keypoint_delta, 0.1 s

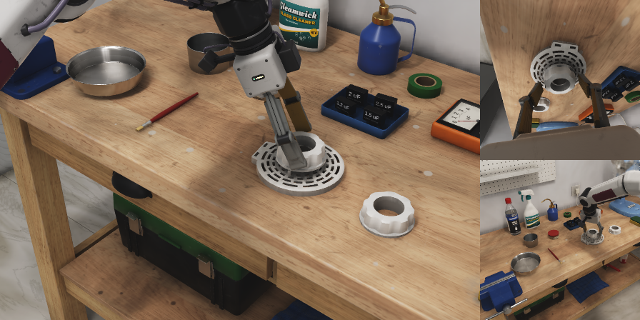R 90 630 899, 39 92 -6, 15 0 99, 86. Camera 685, 0 60 80, 100 0 0

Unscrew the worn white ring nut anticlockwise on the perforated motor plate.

R500500500506501540494501460
